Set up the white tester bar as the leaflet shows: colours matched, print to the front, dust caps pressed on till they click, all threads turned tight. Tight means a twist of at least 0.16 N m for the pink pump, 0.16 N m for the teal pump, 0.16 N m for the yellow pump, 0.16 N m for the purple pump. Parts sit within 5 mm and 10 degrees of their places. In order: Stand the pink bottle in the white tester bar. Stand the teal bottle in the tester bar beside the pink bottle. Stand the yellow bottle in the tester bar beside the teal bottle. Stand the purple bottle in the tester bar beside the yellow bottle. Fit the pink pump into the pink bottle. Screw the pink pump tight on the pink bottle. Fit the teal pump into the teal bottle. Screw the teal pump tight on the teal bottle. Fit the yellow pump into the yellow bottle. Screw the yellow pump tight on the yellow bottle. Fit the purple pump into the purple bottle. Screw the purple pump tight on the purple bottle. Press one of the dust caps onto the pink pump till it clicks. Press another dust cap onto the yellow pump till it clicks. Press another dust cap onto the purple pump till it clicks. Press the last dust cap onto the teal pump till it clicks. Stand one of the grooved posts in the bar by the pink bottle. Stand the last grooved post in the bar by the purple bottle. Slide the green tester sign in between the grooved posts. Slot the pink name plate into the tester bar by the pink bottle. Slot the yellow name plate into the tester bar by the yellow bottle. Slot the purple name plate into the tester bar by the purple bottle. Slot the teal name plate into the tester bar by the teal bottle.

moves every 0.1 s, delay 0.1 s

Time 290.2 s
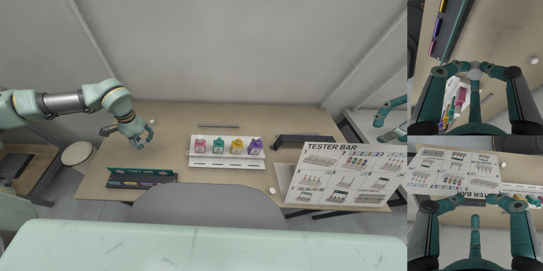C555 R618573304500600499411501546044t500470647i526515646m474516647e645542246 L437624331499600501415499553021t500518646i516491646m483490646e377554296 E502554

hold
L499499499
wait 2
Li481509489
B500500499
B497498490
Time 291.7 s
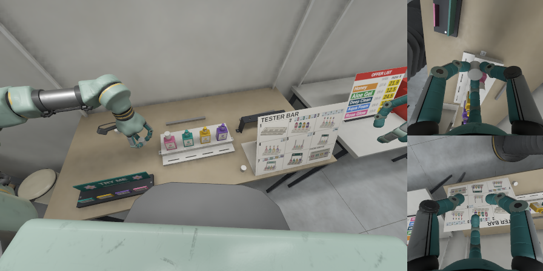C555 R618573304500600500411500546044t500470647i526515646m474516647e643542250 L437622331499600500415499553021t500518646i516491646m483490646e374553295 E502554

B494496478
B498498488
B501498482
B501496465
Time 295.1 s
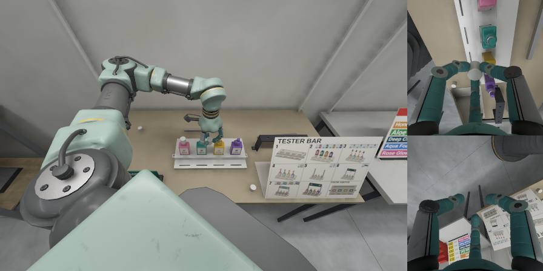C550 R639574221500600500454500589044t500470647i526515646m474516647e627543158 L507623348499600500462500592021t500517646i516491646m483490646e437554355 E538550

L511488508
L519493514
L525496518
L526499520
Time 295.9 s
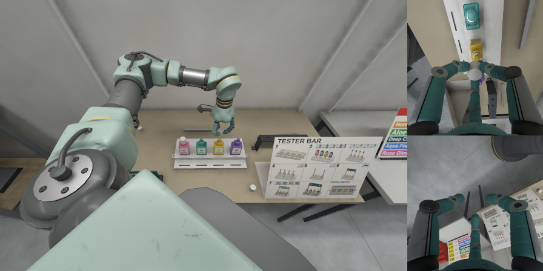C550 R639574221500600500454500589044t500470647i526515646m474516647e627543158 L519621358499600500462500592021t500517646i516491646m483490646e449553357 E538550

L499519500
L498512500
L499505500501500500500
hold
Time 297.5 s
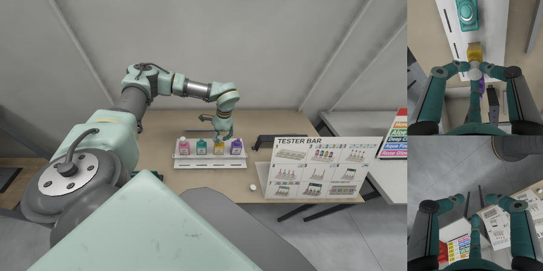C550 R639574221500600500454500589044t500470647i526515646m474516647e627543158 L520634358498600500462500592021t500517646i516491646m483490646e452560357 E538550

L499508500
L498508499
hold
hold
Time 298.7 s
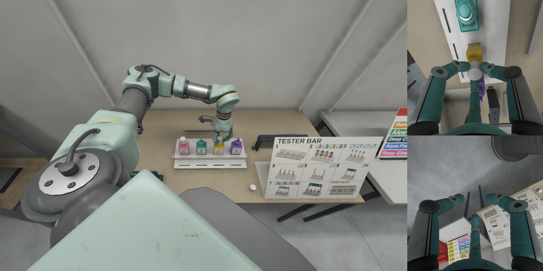C550 R639574221500600500454500589044t500470647i526515646m474516647e627543158 L520636358498600499462500592021t500517646i516490646m484490646e452561357 E538550

hold
hold
L499499500i480510488
L499500500
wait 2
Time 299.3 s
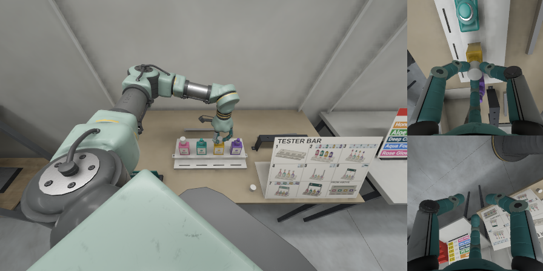C550 R639574221500600500454500589044t500470647i526515646m474516647e627543158 L520635359498600500462500592021t500517646i516491646m484490646e452561357 E538550

hold
Lt500490495i485508492m514508493
Lt500496499i495503498m505503498
Lt500501500i501500500m499500500
Lt500502500i502499500m498499500
Lt500503500i502498500m498499500
Lt500504500i503498500m497498500
Lt500507500i506496500m494497500
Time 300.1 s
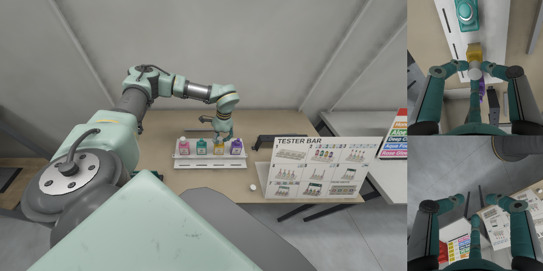C550 R639574221500600500454500589044t500470647i526515646m474516647e627543158 L520636359498600500462500592026t500520646i518489646m481489646e452561357 E538550

Lt500507500
Li504498500
hold
hold
hold
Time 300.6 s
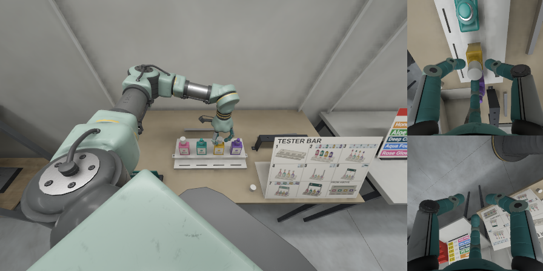C550 R639574221500600500454500589044t500470647i526515646m474516647e627543158 L520636359498600500462500592041t500529646i524486646m475486646e452561357 E538550

L498492499t500501500i501499500m499499500
L499484499
L500474498500501500500
L502469496500502500500i501500500
L505471491500503500500
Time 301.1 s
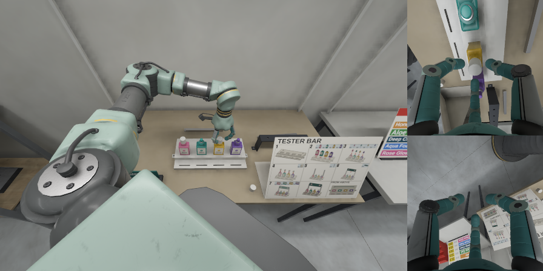C550 R639574221500600500454500589044t500470647i526515646m474516647e627543158 L520631358498600500462500592043t500529646i525485647m475485646e452559357 E538550

L510477485500505500500
L518487476500508500500
L527493466500511500500
L536497455500516500500e544498500
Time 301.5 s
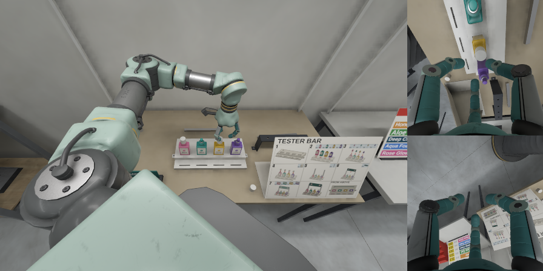C550 R639574221500600500454500589044t500470647i526515646m474516647e627543158 L523623355498600500466499594043t500529646i526485647m474485646e455554358 E538550

L542498447500520499500e554499497
L544499444499524499500e558498494
L543500445499524499500e559501490
L536500452500522499500
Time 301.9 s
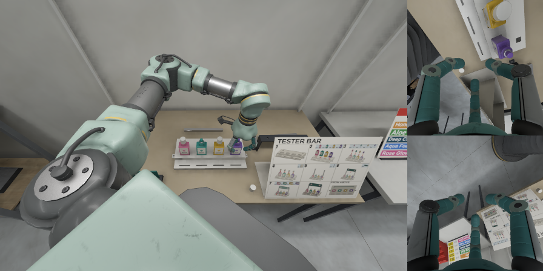C550 R639574221500600500454500589044t500470647i526515646m474516647e627544158 L537622338498600500487499599043t500529646i526485647m474485646e473554357 E538550

L529501461500518499500
L522504470500514499500
L518508475499512499500
L515513479499511499500
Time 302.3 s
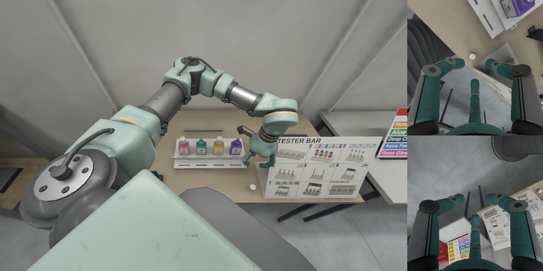C550 R639574221500600500454500589044t500470647i526515646m474516647e626543158 L551623320499600501516500599043t500529646i526485647m474485646e490554353 E538550

L512518482499510499500
L509522487500510500500
L506527490500510500500
L504533494500511499500
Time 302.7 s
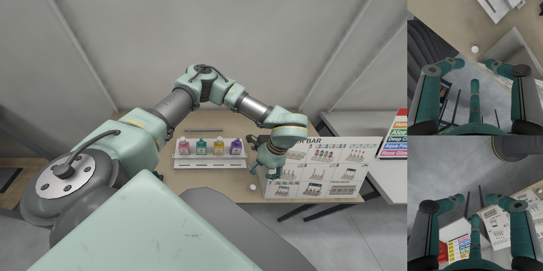C550 R639574222500600500454500589044t500470647i526515646m474516647e627543158 L557629313499600500529500596043t500529646i526485647m474485646e497558350 E538550

L501540497500511499500
L499548499500512499500
L498553500500511499500
L498545500500508499500
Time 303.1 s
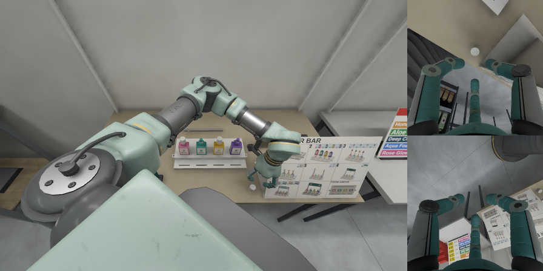C550 R638574222500600500454500589044t500470647i526515646m474516647e627543158 L558644312500600500543500590043t500529646i526485647m474485646e500567347 E538550

L498532499
L499515499
hold
L498500500
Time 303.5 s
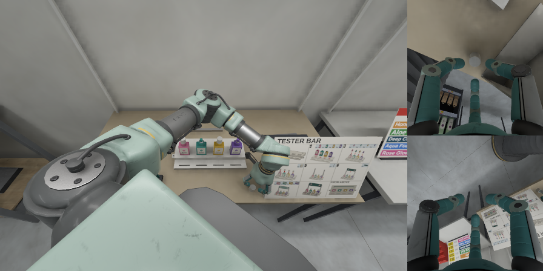C550 R638574221500600500454500589044t500470647i526515646m474516647e627543158 L558658312500600500549500587043t500529646i526485647m474485646e500576345 E538550

L498499500500500500500
hold
L499500500
L499504501
L499511501
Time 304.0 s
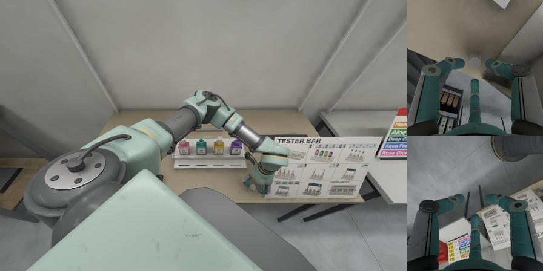C550 R639574222500600500454500589044t500470647i526515646m474516647e627543158 L558658312500600500549500587043t500529646i526485647m474485646e500576345 E538550

L498518501
L498522500
L498519500
L499513500
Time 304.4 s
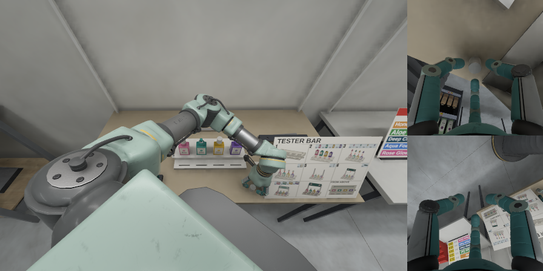C550 R639574222500600500454500589044t500470647i526515646m474516647e627543158 L558664312500600500549500587043t500529646i526485647m474485646e500580344 E538550

hold
hold
hold
Lt500497500i496502500m503502500
L498499500t500496500
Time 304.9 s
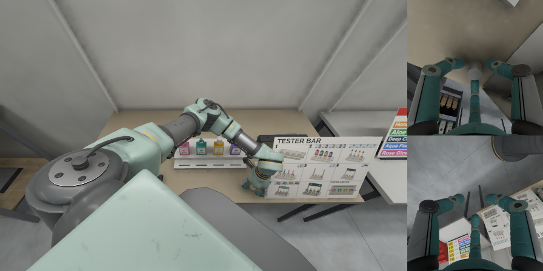C550 R638574222500600500454500589044t500470647i526515646m474516647e627543158 L558668312500600500549500587043t500529646i526485647m474485646e500583343 E538550

Li496502500m503502500
Lt500496500i496502500m503502500
Lt500496500i496502500m503502500
Lt500496500i496502500m503502500
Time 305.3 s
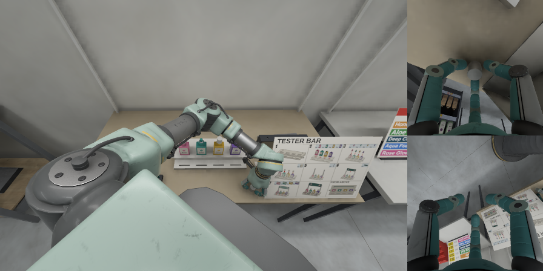C550 R639574222500600500454500589044t500470647i526515646m474516647e627543158 L558668312500600500549500587036t500526646i522487647m477487646e500583343 E538550

Lt500496500i496503500m503502500
Lt500496500i496503500m503502500
Lt500496500i496503500m504502500
Lt500501500i499500499m501501500
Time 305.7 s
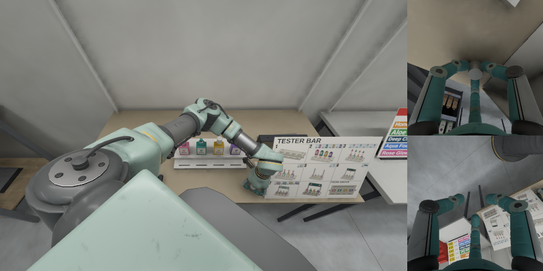C550 R639574222500600500454500589044t500470647i526515646m474516647e627543158 L558668312500600500549500587025t500520646i517490647m481489646e499583343 E538550

Lt500495498i492504496m507504497
Lt500489494i485509491m514508492
L499498499t500484492i480511488m520511488
L499492499t500485493m519511489
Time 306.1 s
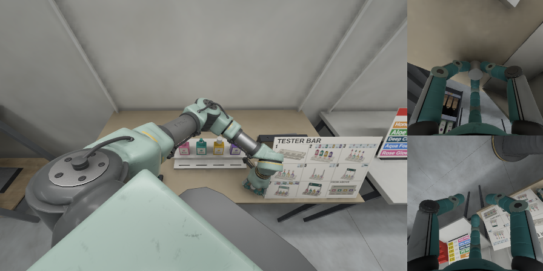C550 R639574222500600500454500589044t500470647i526515646m474516647e627543158 L558668312500600500549500587021t500519646i515491646m483490646e500583343 E538550

L499484499m518511490
L499468500
L499455500
L499444500
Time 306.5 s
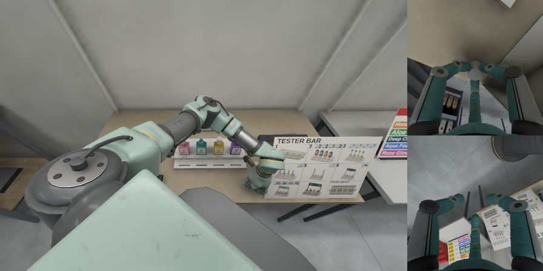C550 R638574222500600500454500589044t500470647i526515646m474516647e627543158 L558663312500600500549500587020t500518645i515492646m483490645e499579344 E538550

L498441500
L498445502
L497453504
L496461506
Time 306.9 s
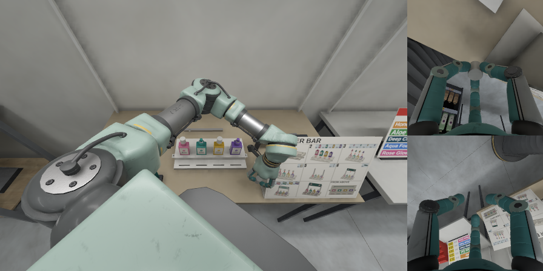C550 R638574222500600500454500589044t500470647i526515646m474516647e627543158 L558643312501600500549500587020t500518645i515492646m483490645e499566348 E538550

L495466509
L494469513
L493471517
L491475522
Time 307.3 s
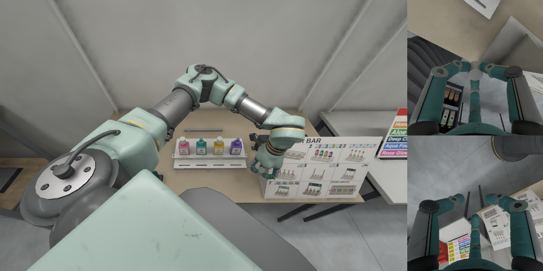C550 R639574222500600500454500589044t500470647i526515646m474516647e627543158 L557629316500600500549500587020t500518645i515492646m483490645e496557350 E538550

L490478526
L489483529
L489488531
L487492534
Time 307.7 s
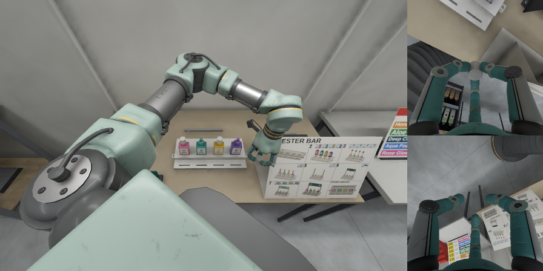C550 R639574222500600500454500589044t500470647i526515646m474516647e627543158 L554621325500600500549500587020t500518645i515492646m483490645e490550353 E538550

L486495539
L483497548
L480498556
L480499555
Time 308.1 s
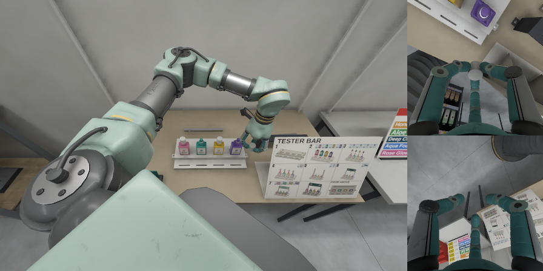C550 R639574221500600500454500589044t500470647i526515646m474516647e627543158 L550619337500600500549500587020t500518645i515492646m483490645e481548355 E538550

L482501548
L488508532
L493516518
L496521507
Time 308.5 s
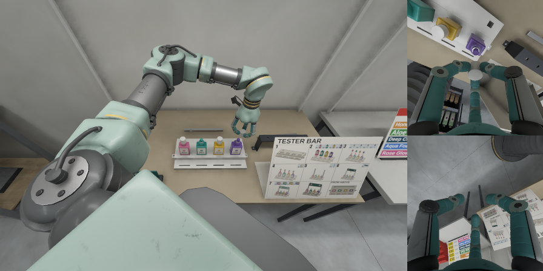C550 R639574221500600500454500589044t500470647i526515646m474516647e627543158 L543620357500600499549501587020t500518645i515492646m483490645e474548357 E538550

L498520502
L498513500
hold
L498500499
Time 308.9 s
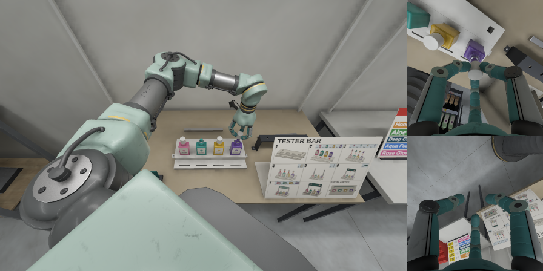C550 R639574221500600500454500589044t500470647i526515646m474516647e627543158 L543628359500600500549500587020t500518645i515492646m483490645e473552357 E538550

hold
hold
L498502499499500500500
L498505499498500500500
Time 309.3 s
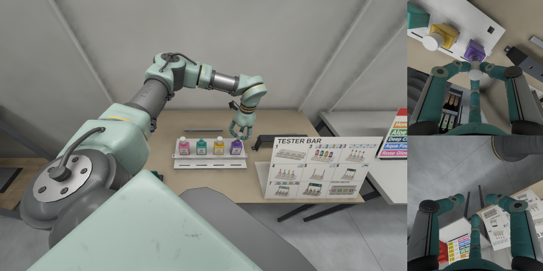C550 R639574221500600500454500589044t500470647i526515646m474516647e627543158 L543628359500600500549500587020t500518645i515492646m483490645e473553357 E538550

L498508499i481511489m517512489
L498509500
L498510500
L498511500
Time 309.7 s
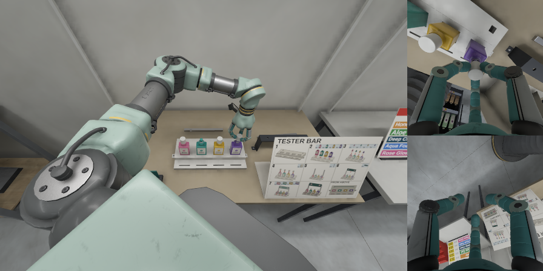C550 R639574221500600500454500589044t500470647i526515646m474516647e627543158 L542631359500600498549502587020t500518646i515492646m483491645e474555357 E538550

L498512499
L499512499
L499510500
L499508500
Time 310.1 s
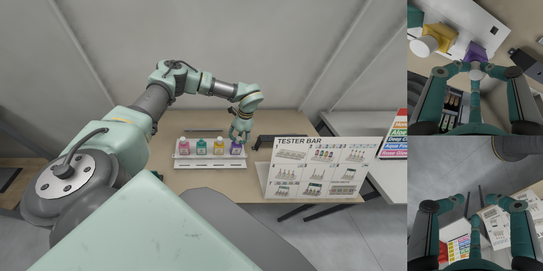C550 R639574221500600500454500589044t500470647i526515646m474516647e627543158 L542636359500600498549502587020t500518646i515492646m483491645e474557357 E538550

L498508499i482510490m517511491
hold
hold
L498504500
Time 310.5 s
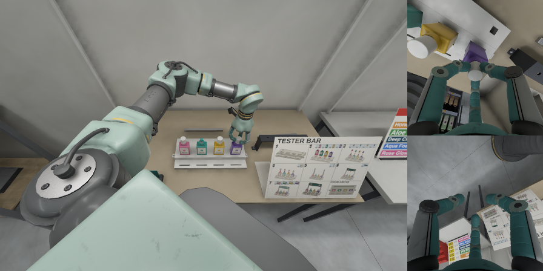C550 R639574222500600500454500589044t500470647i526515646m474516647e627543159 L543636359501600498549501587020t500518645i515492646m483491645e475558357 E538550

L498501500
L498498499
L498497499
L498497499
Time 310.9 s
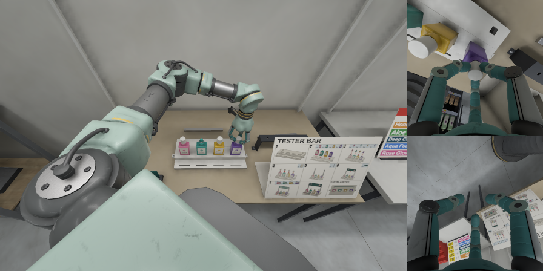C550 R639574222500600500454500589044t500470647i526515646m474516647e627543158 L543636359500600498549502587020t500518645i515492646m483490645e474558357 E538550

L498497499
hold
hold
hold
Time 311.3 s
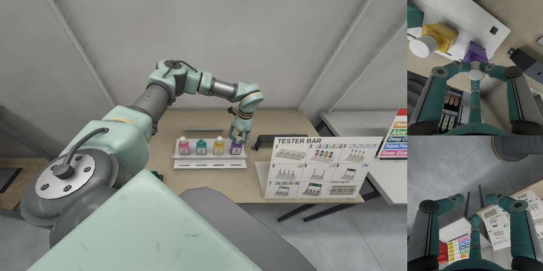C550 R639574221500600500454500589044t500470647i526515646m474516647e627543158 L542636359500600498549502587020t500518645i515492646m483491646e474557357 E538550

L499499500
L499500500
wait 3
Lt500493497i491506496m510506496
Lt500499500i499500500m501500500
Lt500501500i501499500m499499500
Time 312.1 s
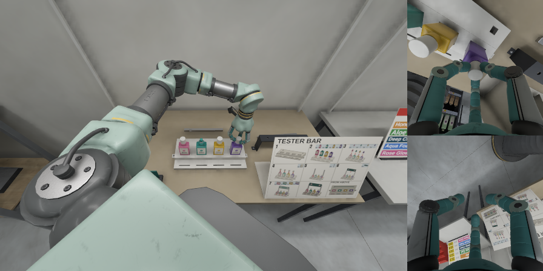C550 R639574221500600500454500589044t500470647i526515646m474516647e627543158 L542636359500600498549502587021t500518646i515491646m483490646e474558357 E538550

Lt500503500i502499500m498499500
Lt500504499i503499499m497499499
Lt500508500i508496500m494497500
Li507496500
hold
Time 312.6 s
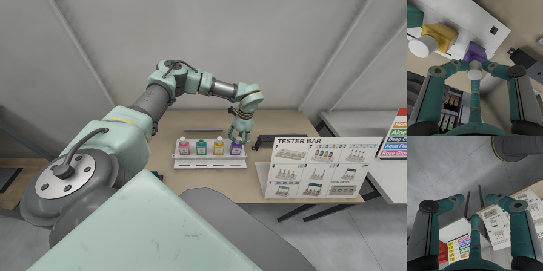C550 R639574221500600500454500589044t500470647i526515646m474516647e627543158 L542636359500600498549502587031t500524646i520489646m479488646e474558357 E538550

hold
Lt500501500m499499500
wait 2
L498493500t500502500i501499500m499499500
L498486500
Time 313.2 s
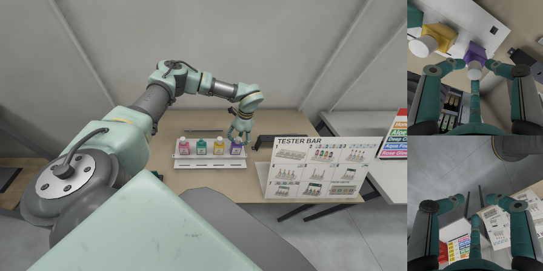C550 R639574221500600500454500589044t500470647i526515646m474516647e627543158 L542636359500600498549502587041t500529646i525486646m475486646e474558357 E538550

L496474500
L493466501500498500500
L484468504500496499500
L473476508500495499500
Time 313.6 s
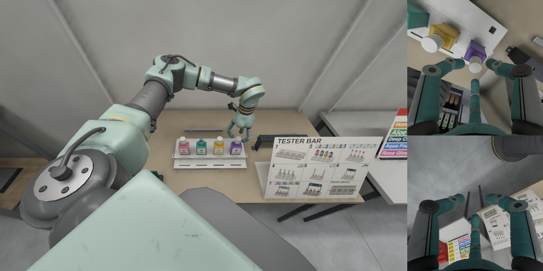C550 R639574221500600500454500589044t500470647i526515646m474516647e627543158 L541628359500600498549502587044t500530646i525485646m474485646e472553357 E538550

L457487514500492499500
L445494518500490499500
L435499521500487499500
L431499522500485499500
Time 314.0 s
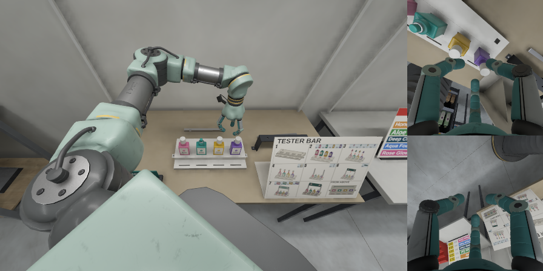C550 R639574221500600500454500589044t500470647i526515646m474516647e626543158 L528622364502600499540501592044t500530646i525485646m474485646e458549358 E538550

L430499522500483499500
L431499522500482499500
L431499522501481499500e444499482
L431499522501480499500
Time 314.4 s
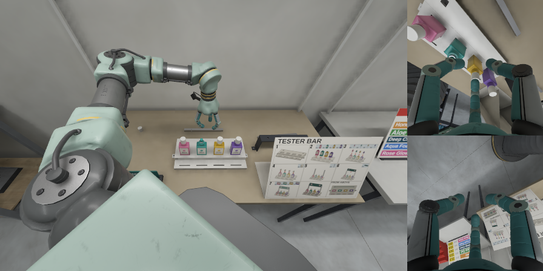C550 R639574221500600500454500589044t500470647i526515646m474516647e627543158 L503622372504600499520500598044t500530646i525485646m474485646e434550354 E538550

L431499522501479499500
L430499522501478499500
L430499522501478499500
L430499522502478499500
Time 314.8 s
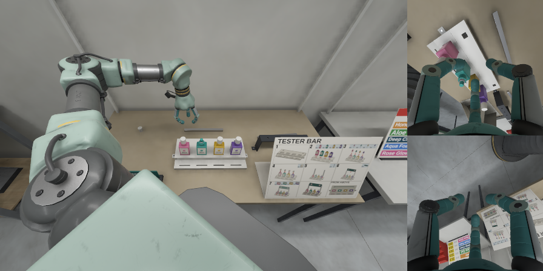C550 R639574221500600500454500589044t500470647i526515646m474516647e627543158 L478622380506600502494499600044t500530646i525485646m474485646e414551345 E538550

L431499521502478499500
L431499521502478499500
L432499522502478500500
L432499522502478500500
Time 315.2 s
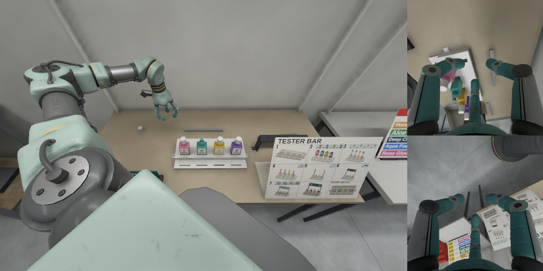C550 R639574222500600500454500589044t500470647i526515646m474516647e627543158 L452622389506600505466497594044t500530646i525485646m474485646e400552335 E538550

L432499522502478500500
L431499521502479500500
L434499521502481500500
L438500519502483500500
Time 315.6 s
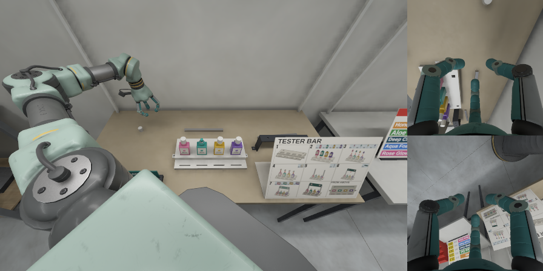C550 R639574222500600500454500589044t500470647i526515646m474516647e628543158 L427622397505600509441496581044t500530646i525485646m474485646e394552329 E538550

L446505516502485500500
L455511514502487500500
L466520510501489501500
L475528507501490501500
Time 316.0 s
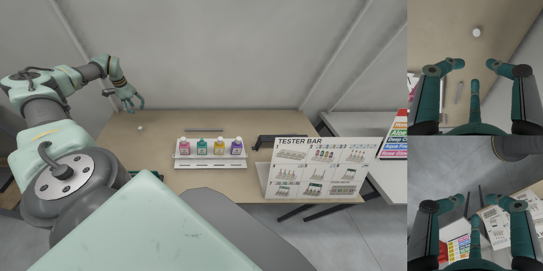C550 R639574222500600500454500589044t500470647i526515646m474516647e628543158 L406625404504599511426495567044t500530646i525485646m474485646e394553329 E538550

L485540504501490501500
L491550502502490500500
L496556500502490500500e519515518
L498556499502491500500
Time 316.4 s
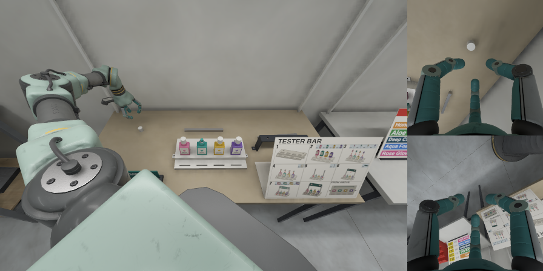C550 R639574222500600500454500589044t500470647i526515646m474516647e628543158 L399639407502599512418494557044t500530646i525485646m474485646e398556333 E538550

L500544499501494501500
L500531498
L500515499
hold
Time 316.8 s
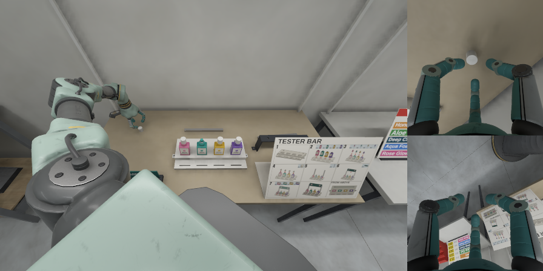C550 R639574222500600500454500589044t500470647i526515646m474516647e628543158 L399657407500599513413493550044t500530646i526485646m474485646e405563338 E538550

hold
hold
hold
hold
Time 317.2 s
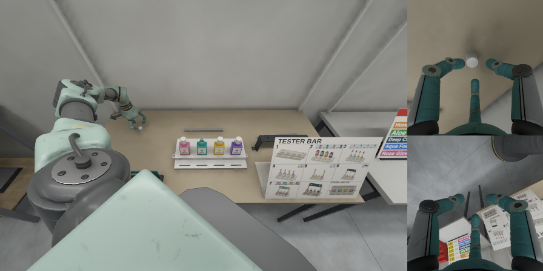C550 R639574222500600500454500589044t500470647i526515646m474516647e628544158 L398659407500599514413493549044t500530646i526485646m474485646e406564339 E538550

hold
L501498498
L502497498
hold
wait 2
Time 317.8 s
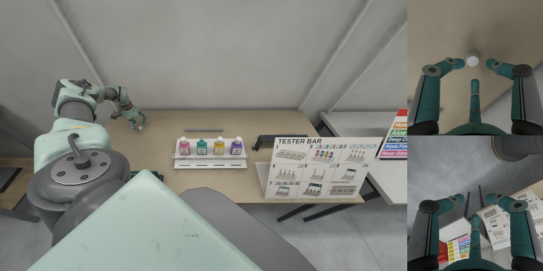C550 R639574222500600500454500589044t500470647i526515646m474516647e628543158 L399658407500599514413493550044t500530646i526485646m474485646e406563338 E538550

L500505499
L500513499
L501520499500499499500
L500522498
L500518498
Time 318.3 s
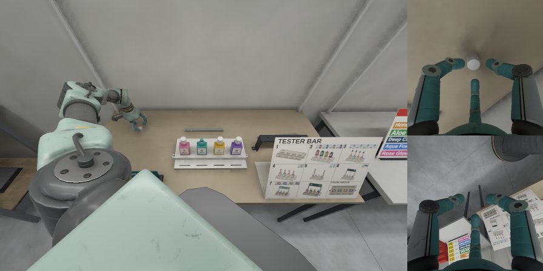C550 R639574222500600500454500589044t500470647i526515646m474516647e628543158 L399662407500599513413493549044t500530646i526485646m474485646e408567340 E538550

L500512499501500500500
L500505499
hold
hold
